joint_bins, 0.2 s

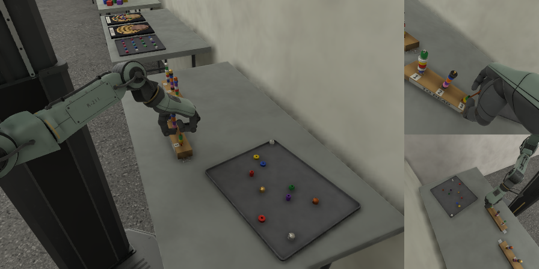R joints -99 -21 119 -20 -66 35, 77 349 70, 0 0 -100, 40 92 0, 12, tips 22 34 129, 24 79 130, 8 52 89, -13 49 79. Torso joints 772. Base. Camera 635 -65 594, -59 53 -61, 69 73 -3

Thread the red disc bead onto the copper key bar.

131 129 148 131 109 119 28 128 128 128 128 128 128 128 128 128 128 128 128 128 128 128 128
